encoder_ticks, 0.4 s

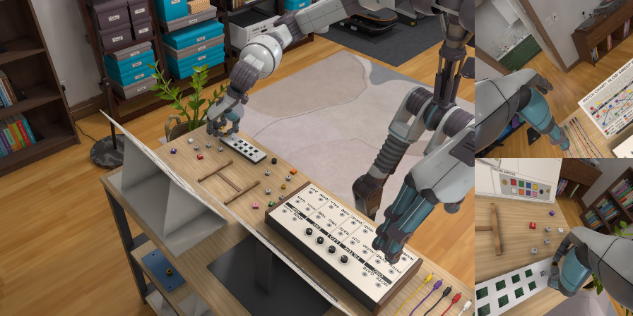R joints 39 53 -37 108 32 -84 72, 627 -364 24, -16 13 -98, 81 -56 -20, 2, tips 24 41 133, 27 73 136, 9 55 79. L joints 99 64 -60 88 73 -80 20, 771 487 483, 0 0 -100, -100 0 0, 119, tips 22 14 152, 30 -130 154, 6 -130 154. Torso joints 533. Base. Camera 1186 669 936, -38 -65 -66, -86 52 -1
2488,2655,1623,3276,2416,1092,2866,2,24,41,133,27,73,136,9,55,79,3172,2776,1371,3047,2877,1133,2280,119,22,14,152,30,-130,154,6,-130,154,533,0,0,2048

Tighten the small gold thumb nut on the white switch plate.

2495,2582,1641,3260,2343,904,3124,0,25,46,131,27,66,133,9,55,79,3172,2776,1371,3047,2877,1133,2280,119,22,14,152,30,-130,154,6,-130,154,534,0,0,2048
